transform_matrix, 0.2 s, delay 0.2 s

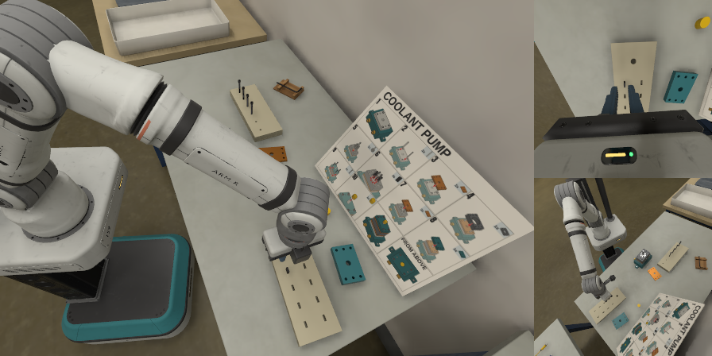R 620 -166 100, 0 1 -100, 96 27 0, 18. Base. Camera 526 -362 693, 9 56 -83, 100 -8 5
matrix: -0.273 0.962 0.002 0.620 0.962 0.273 0.005 -0.166 0.004 0.003 -1.000 0.100; gripper: 0.018
base: 0.000 0.000 0.000

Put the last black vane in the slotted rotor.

matrix: -0.224 0.975 0.006 0.626 0.975 0.224 -0.002 -0.178 -0.003 0.006 -1.000 0.053
